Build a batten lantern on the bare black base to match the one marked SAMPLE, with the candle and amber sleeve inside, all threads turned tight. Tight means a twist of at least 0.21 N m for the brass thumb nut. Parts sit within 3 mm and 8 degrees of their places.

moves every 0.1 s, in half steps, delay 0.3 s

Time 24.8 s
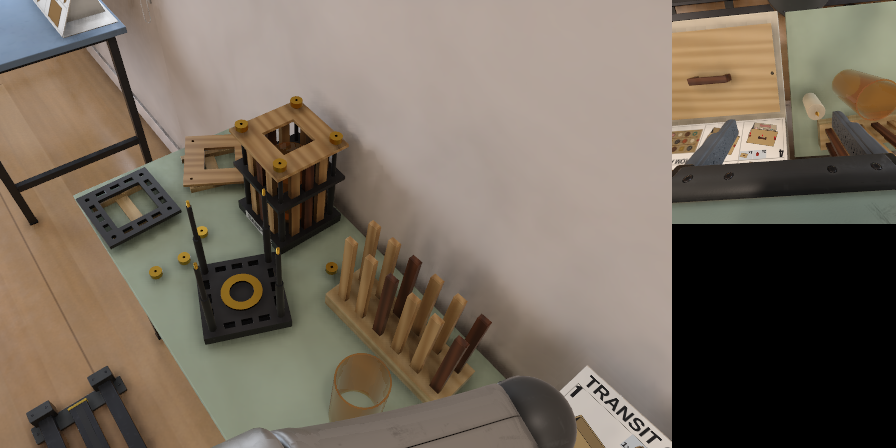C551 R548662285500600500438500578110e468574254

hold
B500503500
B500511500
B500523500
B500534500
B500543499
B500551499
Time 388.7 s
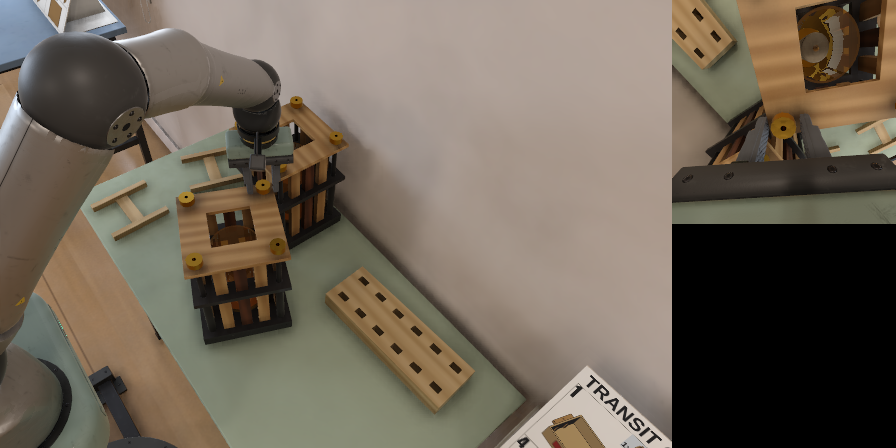C551 R477675414500600500407500463036e453568341

R500500500500394500500
R500500500500392500500e535524479
R502500500500396500500
R500502500500410500500
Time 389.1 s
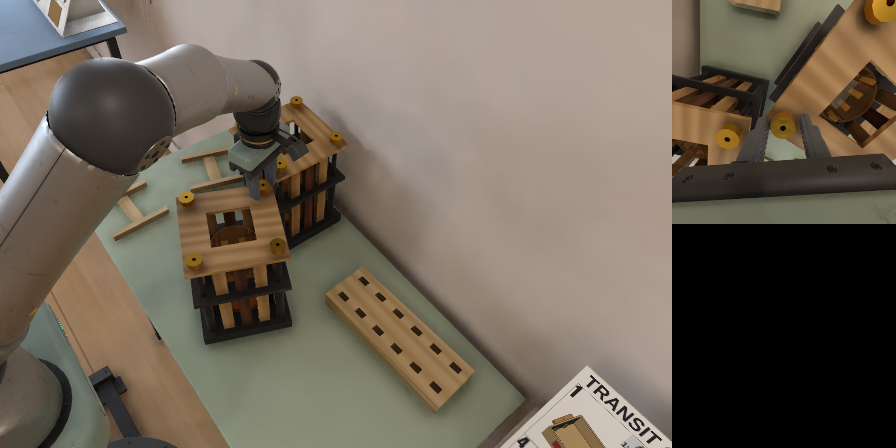C551 R477675414500600500464500407036e459572337

R500500500500428500500
R500500500500458500500
R500500500500492500482
R498500500500530500500
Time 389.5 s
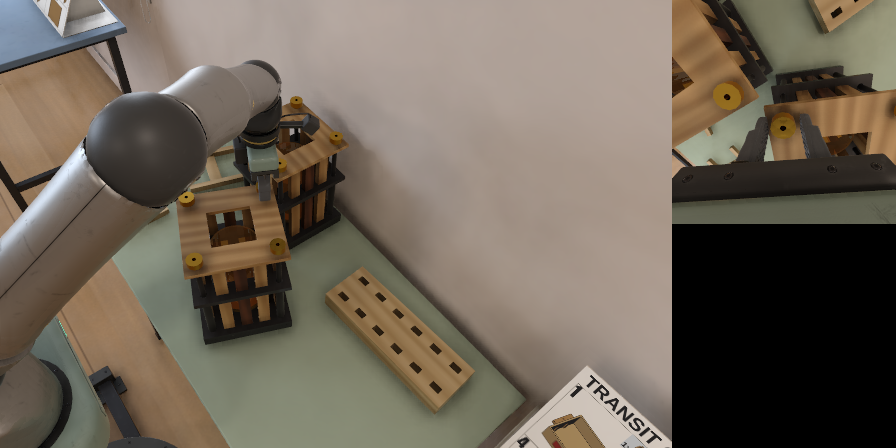C551 R477675414500600500536500407036e465577333

R500500500500560500500
R500500500500586500500
R500500498500602500500
R500500498500606500500e472480516
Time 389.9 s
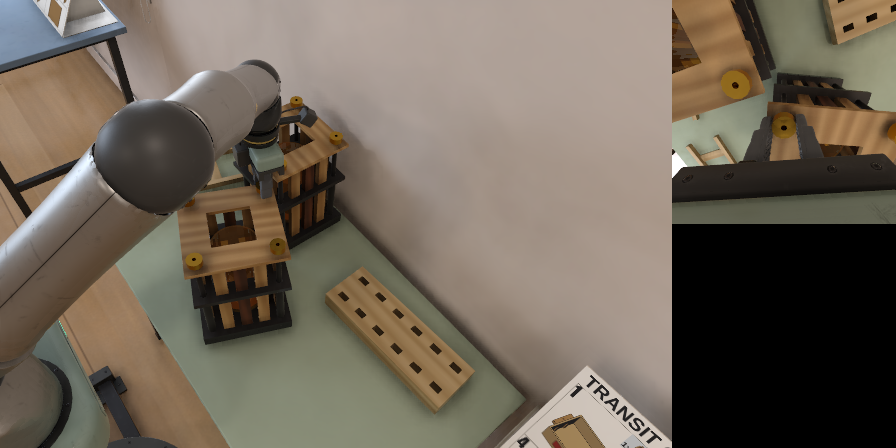C551 R477675414500600500532500405026e464575334

R500500498500606500490
R500500498500606500500
R500500498500608500500
R500500498500608500500
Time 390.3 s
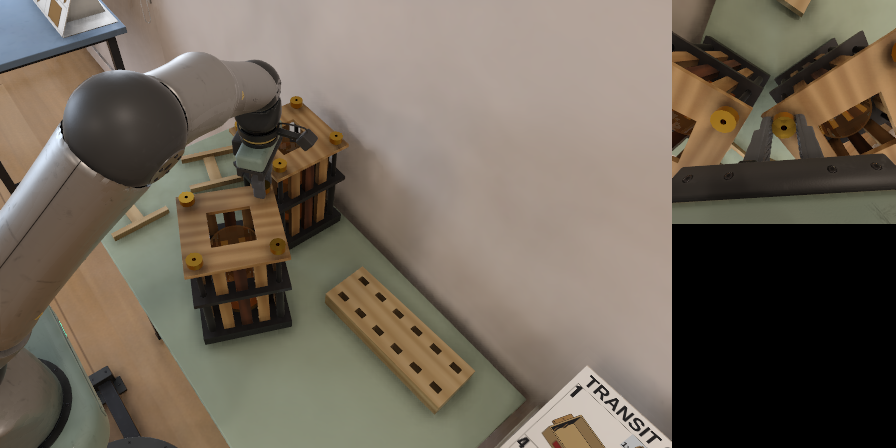C551 R477675414500600500457500410026e457571338

R500500498498606500500
R500500498498606500500
R500500498500606500500
R500500498500606500500e476492514
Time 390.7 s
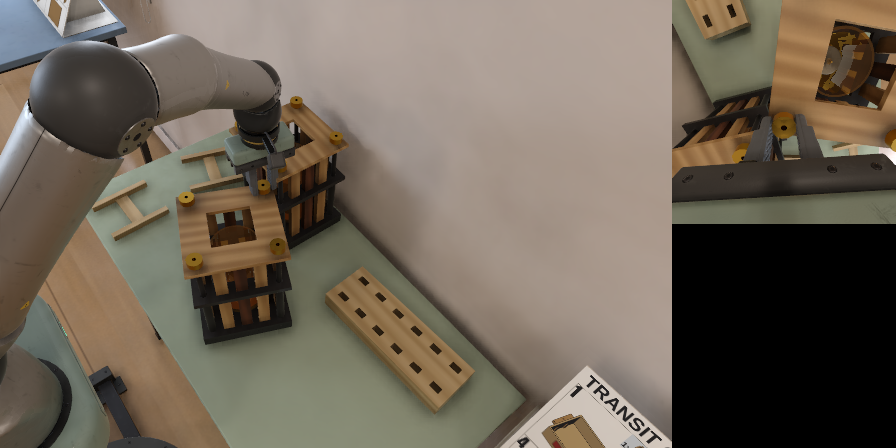C551 R477675414500600501405500470026e450567343

R498500498500608500500
R498500498500608502500
R498500498500606502500
R498500498500606502500
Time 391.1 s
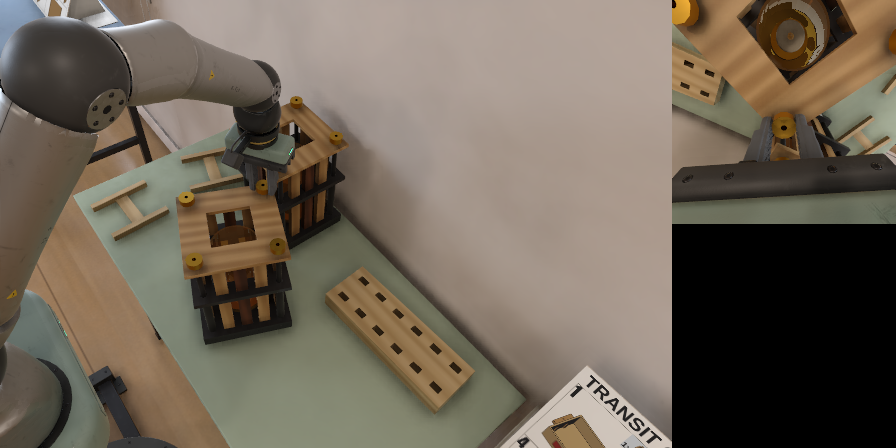C551 R477675414501600501413500550026e444565346

R498500498500606500500
R498500498500608500500
R498500498500606502500
R500498498500606502500
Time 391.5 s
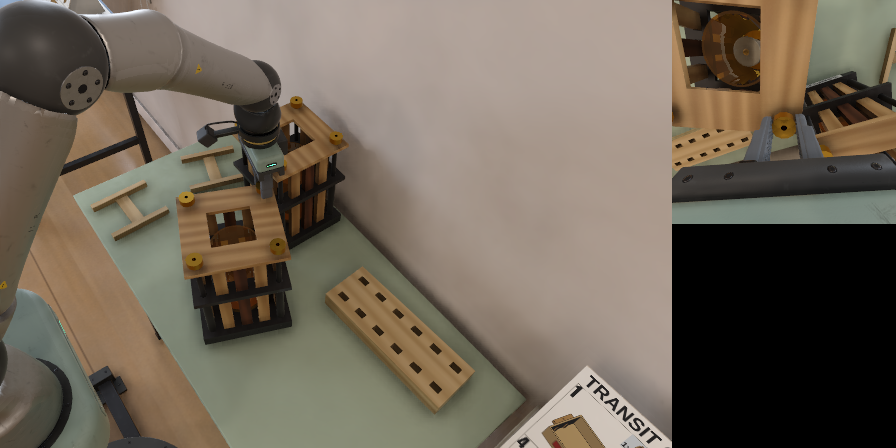C551 R477675414500600501478500597026e438564351

R500498498500606500500
R500498498500608500500e482498515
R498498498500608500500
R500498498500606500500
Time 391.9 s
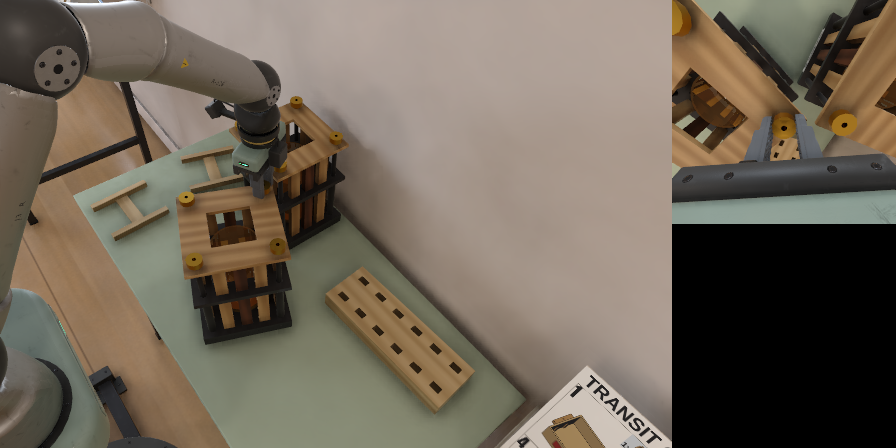C551 R477675414500600500556499583025e433564355

R498498498500602502500
R500498498500590502500
R500498498500574500500
R498498498500542500500
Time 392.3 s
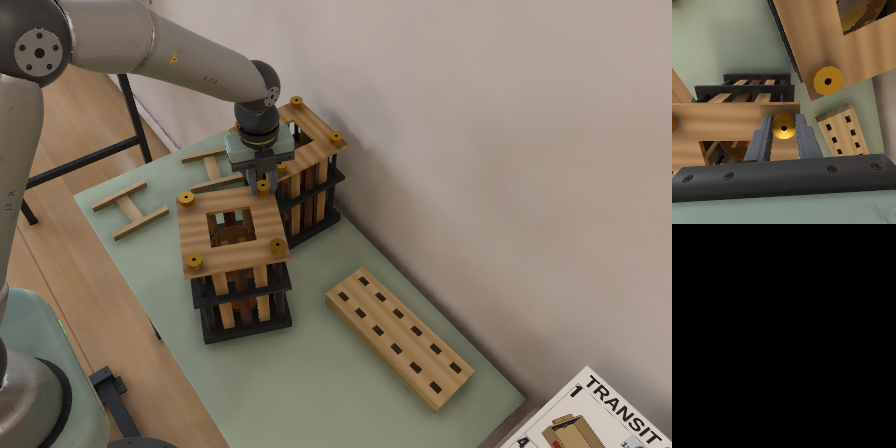C551 R477675414500600500599499515025e428564358

hold
hold
R500500500500500500500
hold
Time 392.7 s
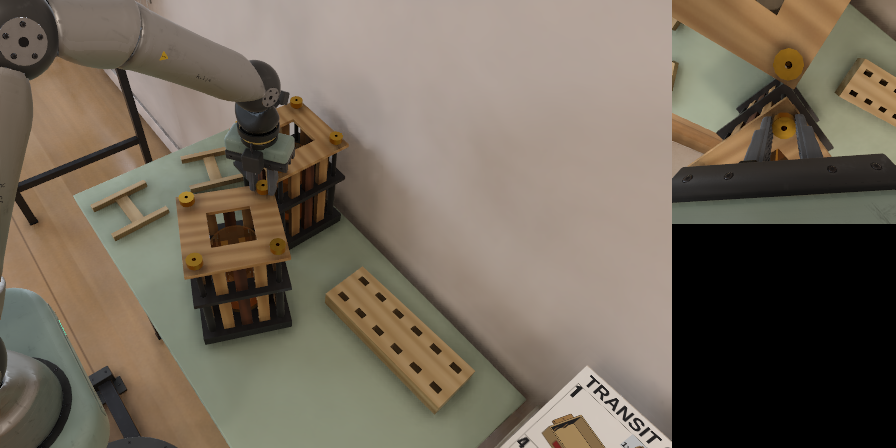C551 R477675414500600500596500471025e426564360

hold
hold
R498498498500468500511
R498498498500436500500
R500500500500414500500
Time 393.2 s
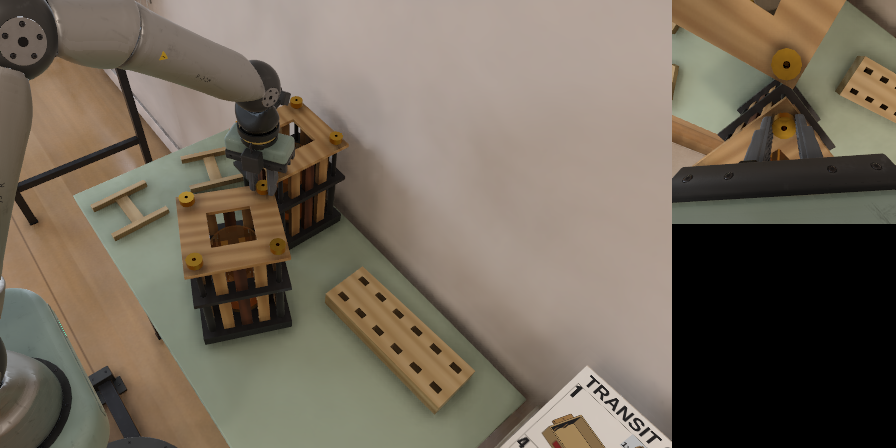C551 R477675414500600500595500470025e426564360

R500500500500400500500
R500500500500394500500
R500500500500394500500
R500500500500394500500
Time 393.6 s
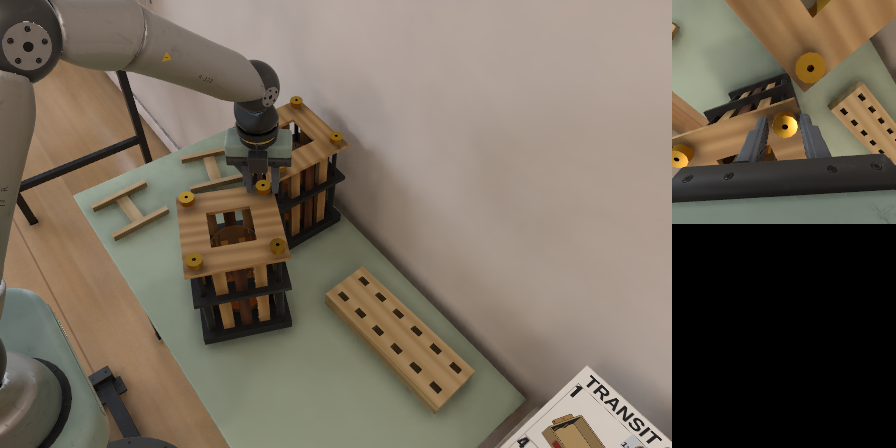C551 R477675414500600500598500522036e429564357

R500500500500394500500
R500500500498394500500
R500500500498392500500
R500500500500394500500
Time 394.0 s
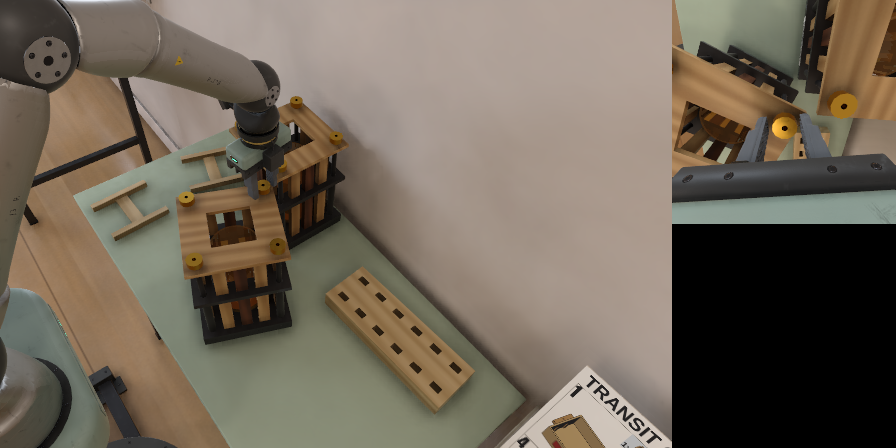C551 R477675414500600501550499586036e434563353

R500500500500394500500e531504477
R500500500500394500500
R502500500500394500500
R500500500500394500500
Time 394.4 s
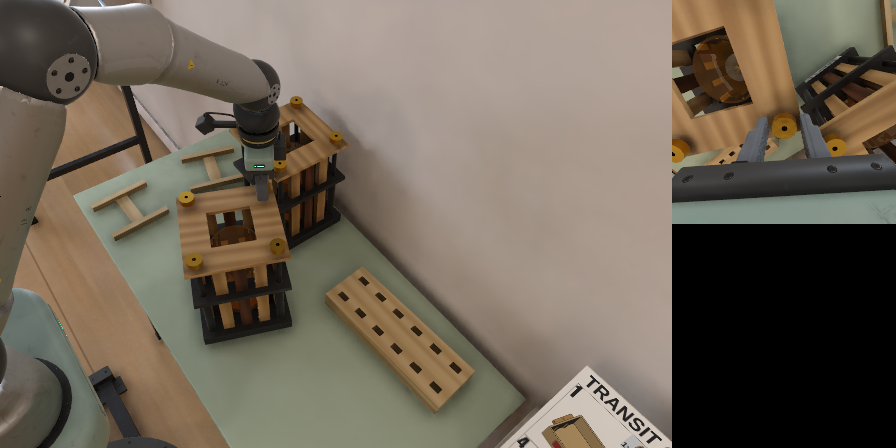C551 R477675414500600500470500596036e440564349

R500500500500394500500
R500500500500394500500
R498502500500394500500
R500500500500394500500
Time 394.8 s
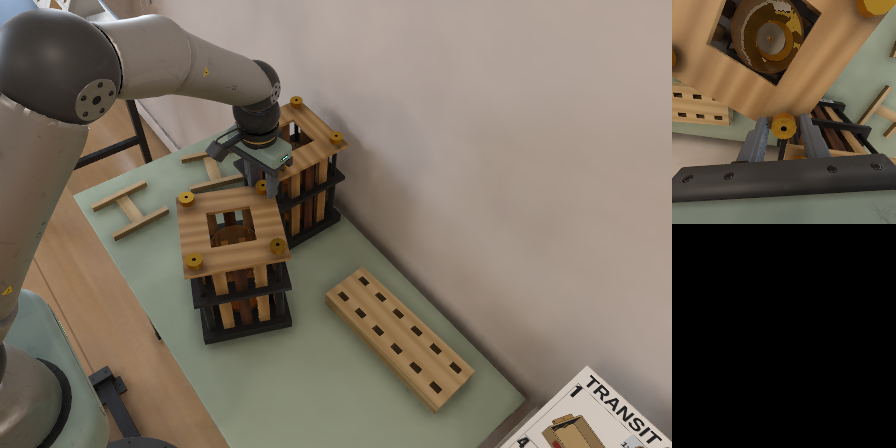C551 R477675414500600500410500543036e446565345

R500500500500394500500
R500500500500394500500
R500500500500392498500e535518479
R502500500500394498500
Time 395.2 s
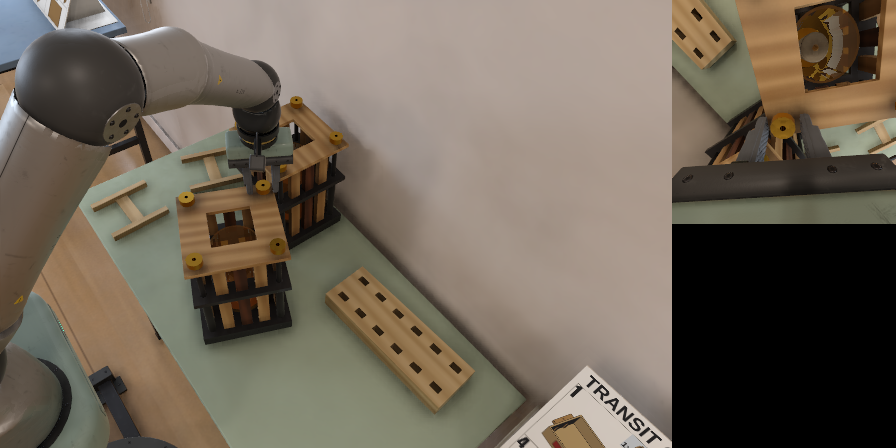C551 R477675414500600501407500463036e452568341

R502500500500394500500
R498502500500394500500
R500500500500396500500
R500500500500410500500
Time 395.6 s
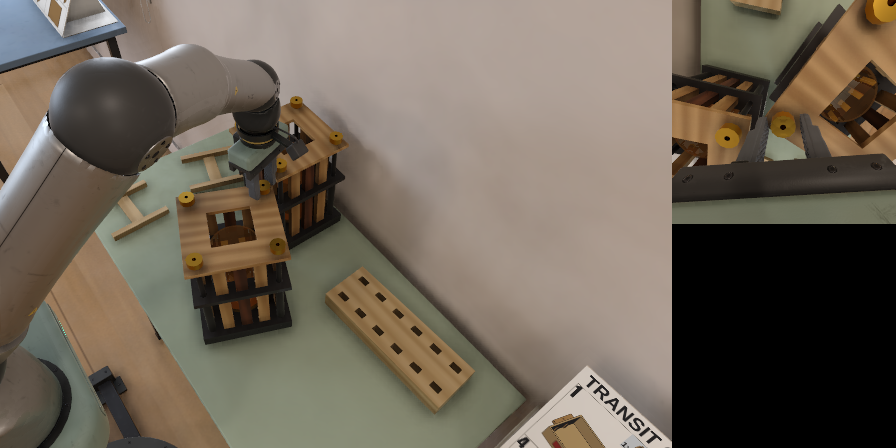C551 R477675414500600500464500407036e460572337

R500500500500428500500
R498500500500458500500
R500502500500492500482
R500500500500530500500
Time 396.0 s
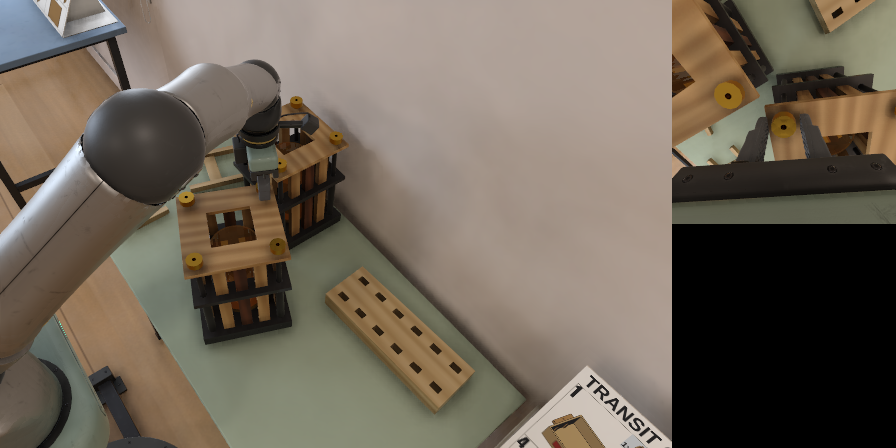C551 R477675414500600500542500409036e465576333

R500500500500560500500
R500498500500584500500
R500498500500600500500
R500498498500606500500e472482516
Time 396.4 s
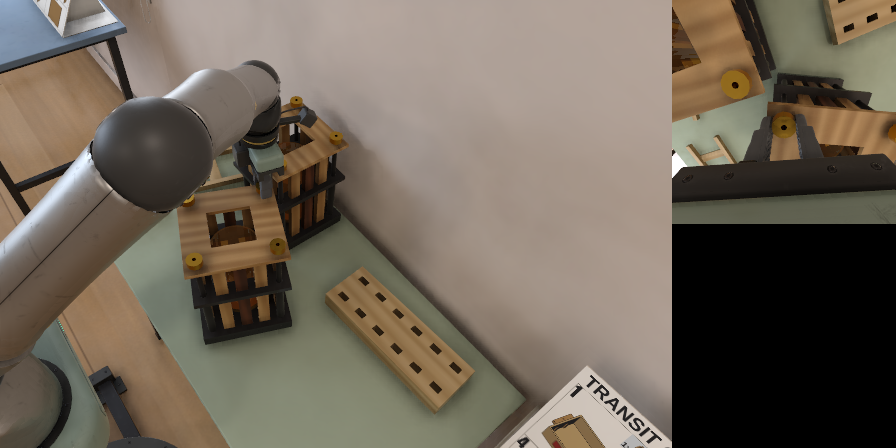C551 R477675414500600500532500405026e463575334

R500498498500606500490
R500498498500606500500
R500498498500606500500
R500498498500604500500
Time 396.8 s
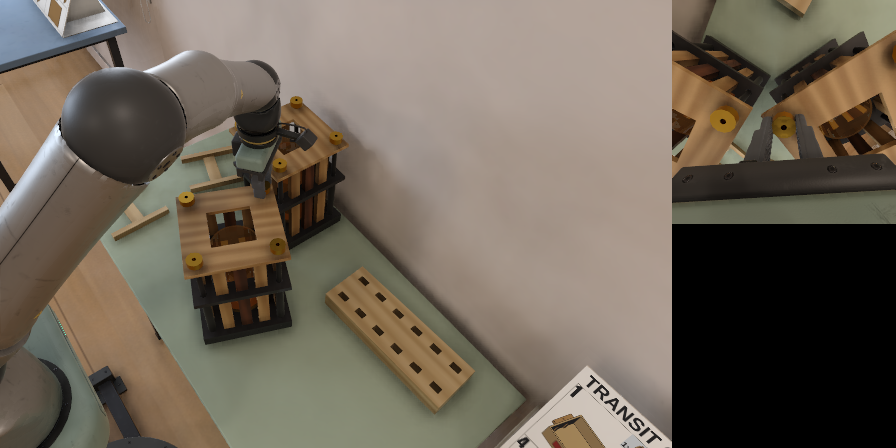C551 R477675414500600500458500409025e457570338

R500498498500604500500
R500498498500606500500
R500498498500606500500
R499498496500606500500
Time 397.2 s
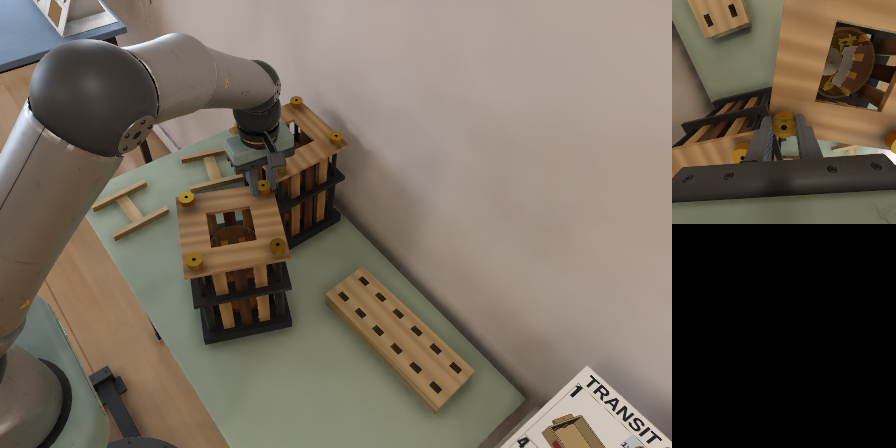C551 R477675414500600500405500468025e450567343

R497498496500602502500
R497498496500590502500
R498498498500572500500
R498498498500542500500e496498501
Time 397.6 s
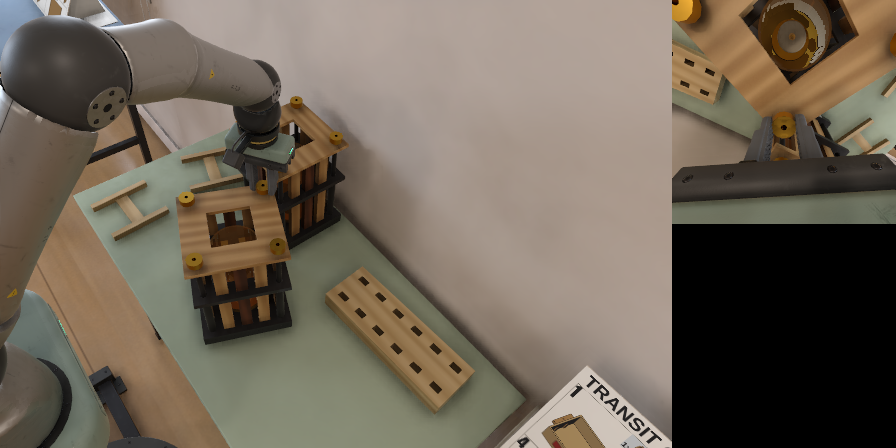C551 R477675414500600500412500547025e444565347

hold
hold
hold
R498498498500524500500
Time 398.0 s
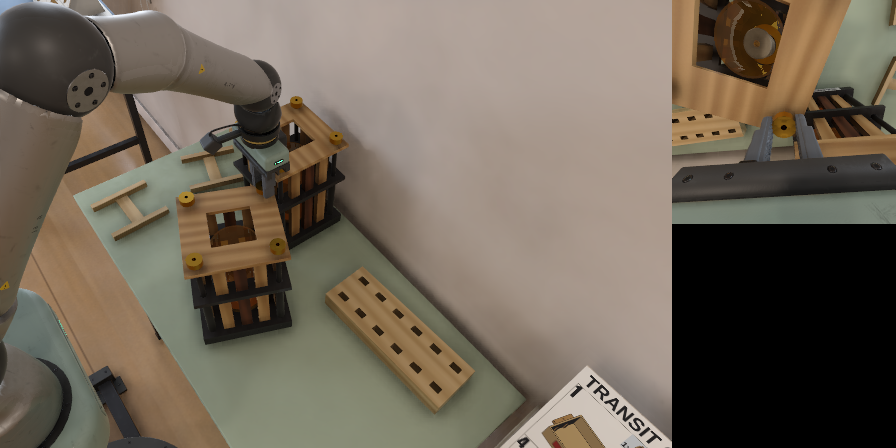C551 R478675414500600500441500581025e442565348

R498498498500548500500
R498498498502556500500
R498498498502556500500
R498498498500556500500
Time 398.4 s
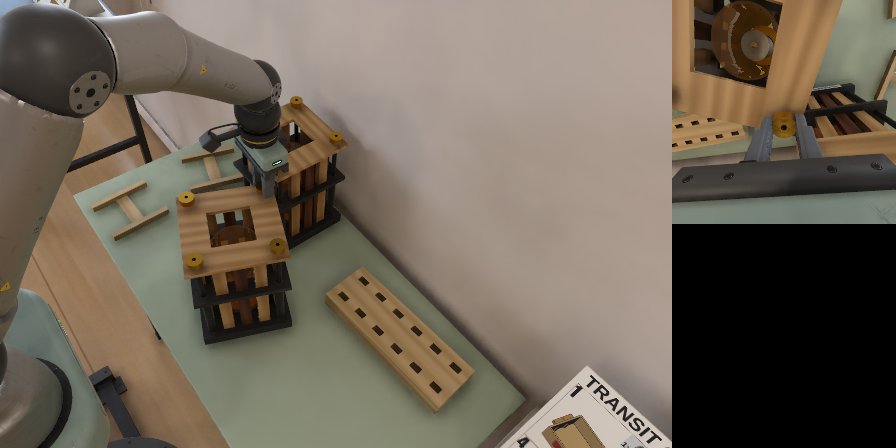C551 R478675414500600500452500588025e441565349

R498498498500556500500
R498498498500556500500
R498498498502556500500
R498498498502556500500
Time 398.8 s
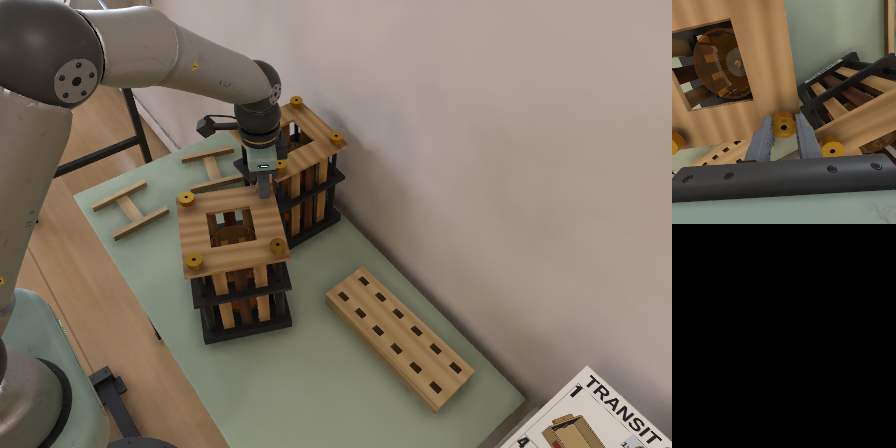C551 R478675414500600500494500600025e438564351

R498498498502554500500
R500500500500500500500
hold
hold
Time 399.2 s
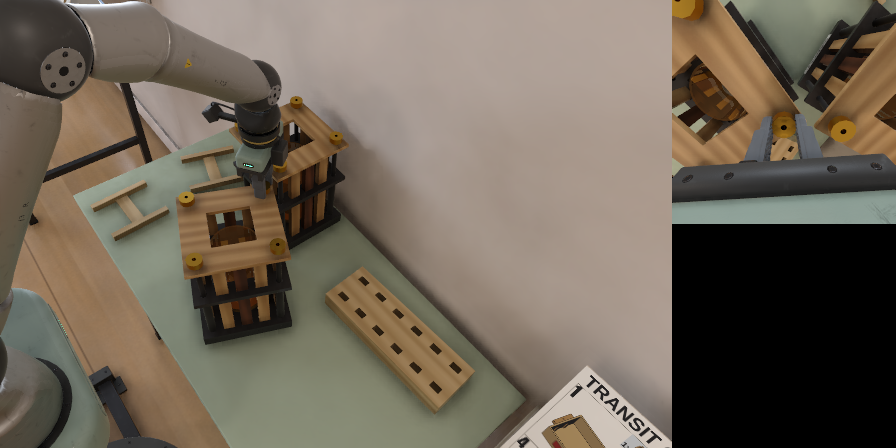C551 R478675414500600500540500592025e435564354

hold
hold
R500500500500502500500
R500500500500520500500
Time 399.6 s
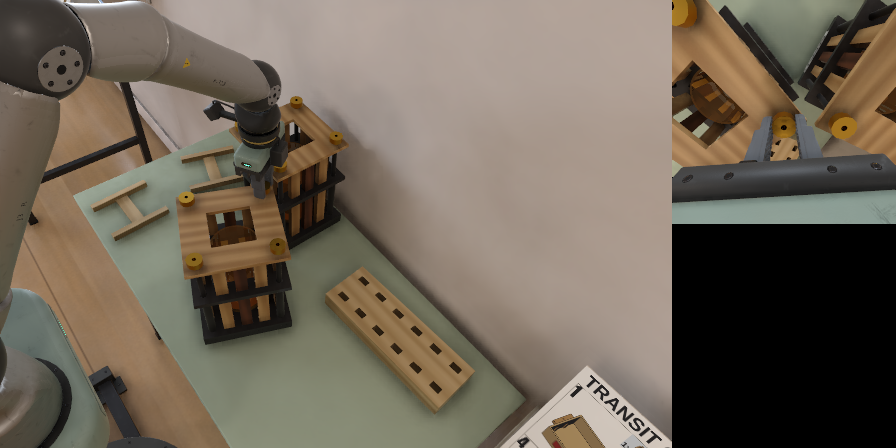C551 R478675414500600500532500595025e436564353

R500500500500540500500
R500500500500550500500
R500500500500552500500
R500500500500554500500
R500500500500554500500
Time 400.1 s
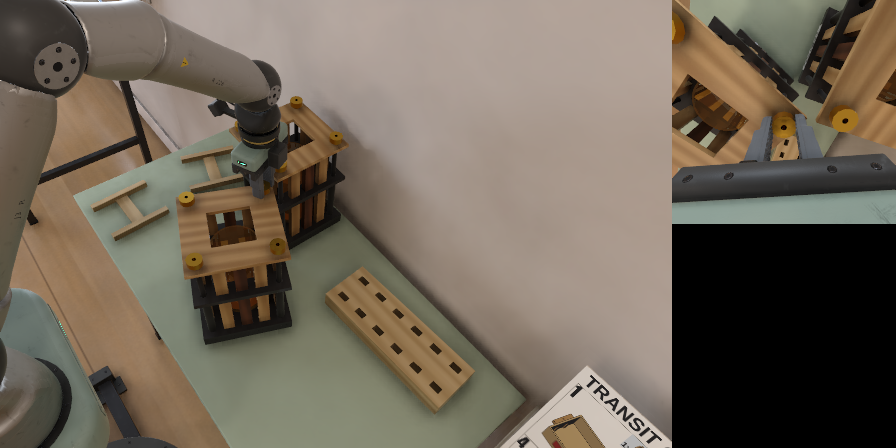C551 R478675414500600500553500585025e434564354

R500500500500554500500
R500500500500554500500
R500500500500554500493
R500500500500550500511
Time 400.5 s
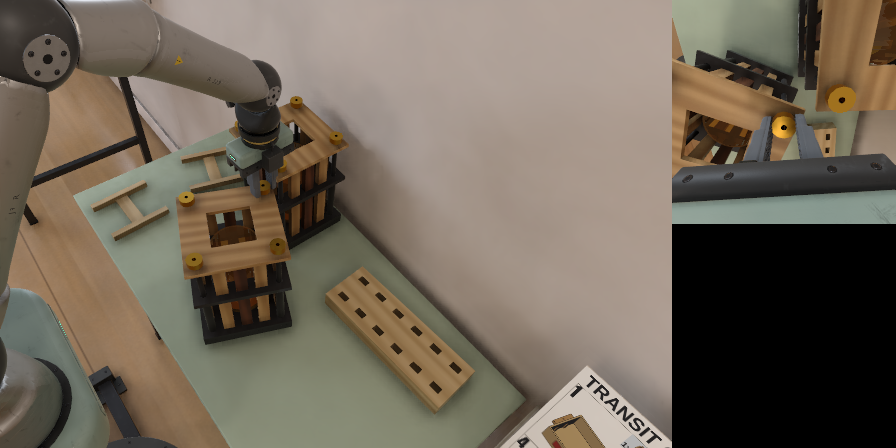C551 R477675414500600500580500559027e432564356

R500500500500532498500
R500500500500512498500
hold
hold
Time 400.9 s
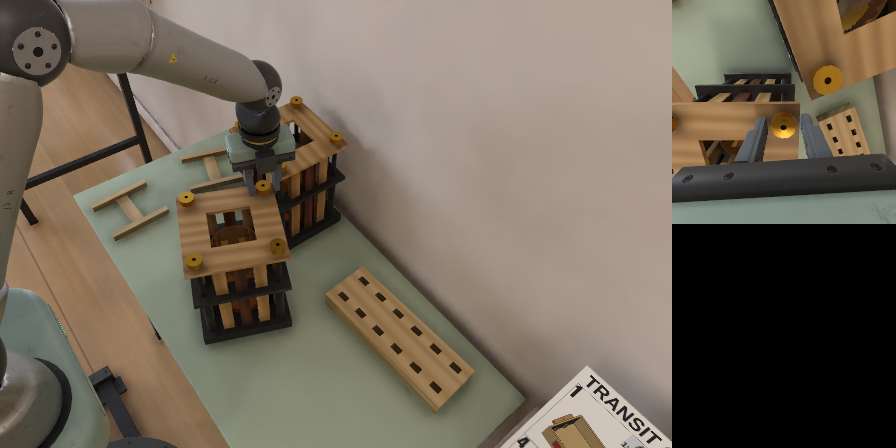C551 R478675414500600500595500530038e429564358

R500482500
R500462500500500500532
R498444498
R495436497500496500500
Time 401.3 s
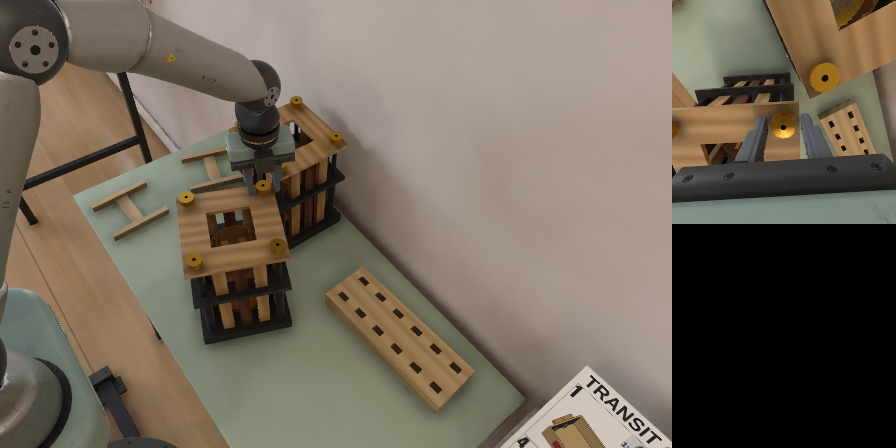C551 R478674414501600499596500529038e429564358

R490432485500486500500
R482430472500476502500
R475436465500470502500
R472442464500466500500
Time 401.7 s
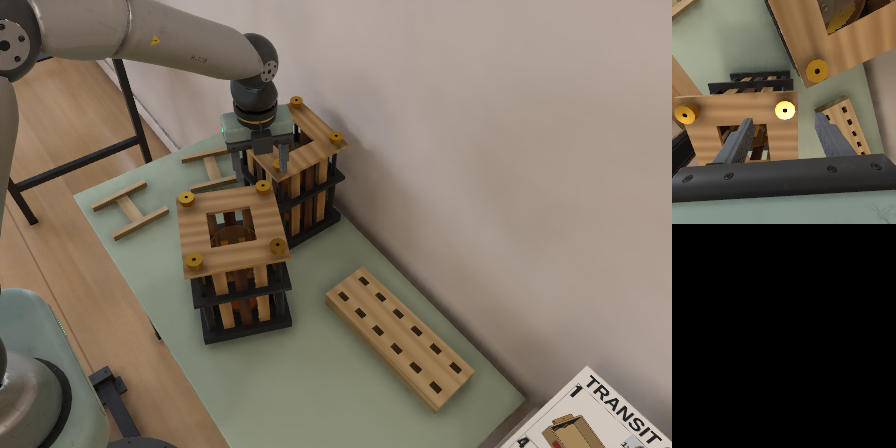C551 R476660412501600500594499534070e425558351

R472446462498466500500
R474448463498468500500
R480462473500476500500
R485474480500484500500
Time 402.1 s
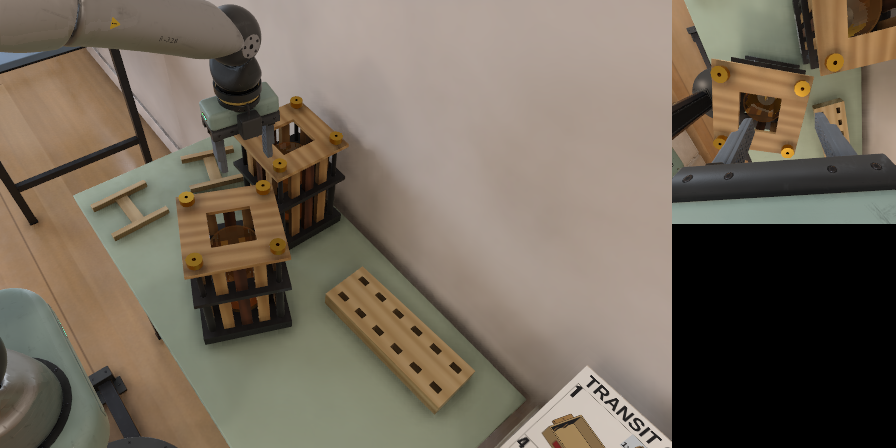C551 R470647404500600500583500556070e418552339

R493488491498492502500
R498496498
R500500500500500500500
R500500500
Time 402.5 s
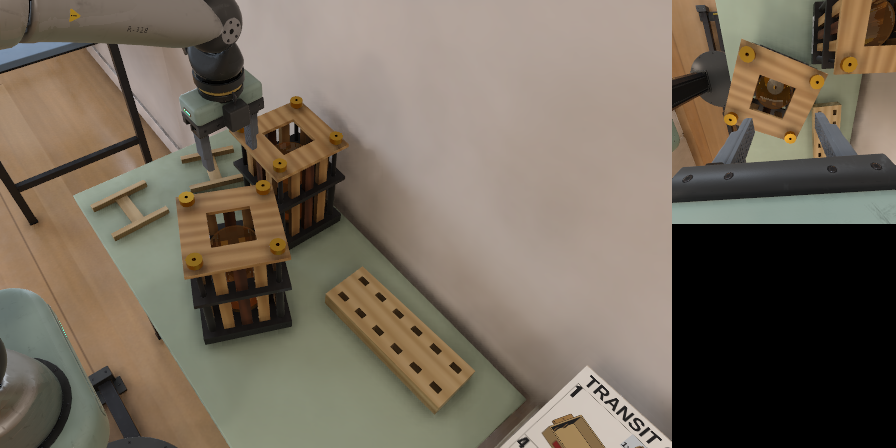C551 R467640400500600500575500567070e415549333

hold
hold
hold
hold
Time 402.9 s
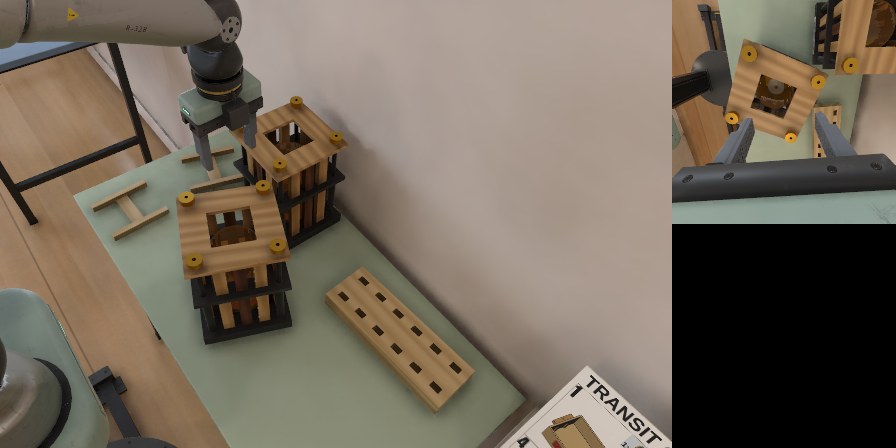C551 R467640400500600500574500567070e415549333

hold
hold
hold
hold
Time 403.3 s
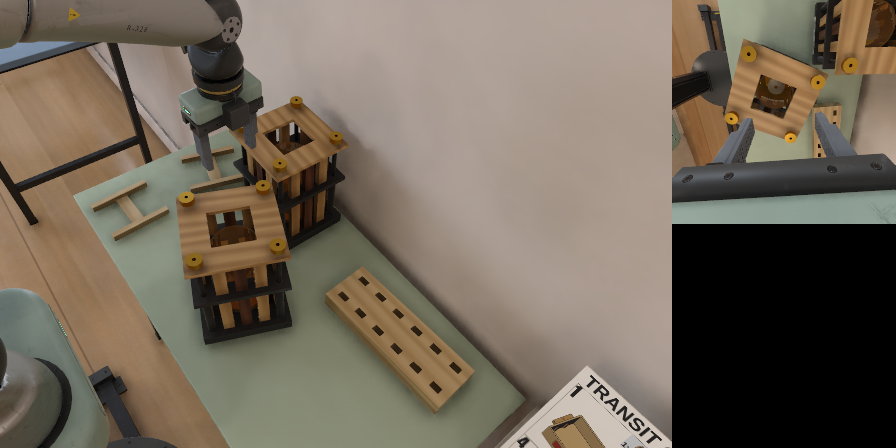C551 R467640400500600500575500567070e415549333

hold
hold
hold
hold
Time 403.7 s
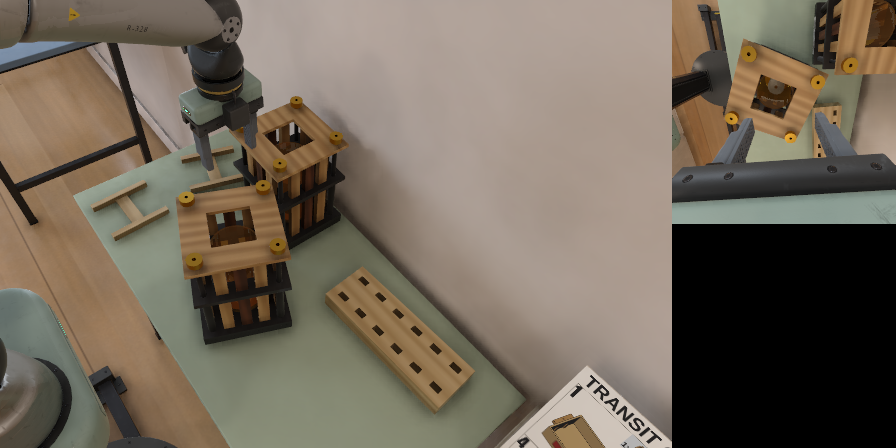C551 R467640400500600500575500567070e415549333

done
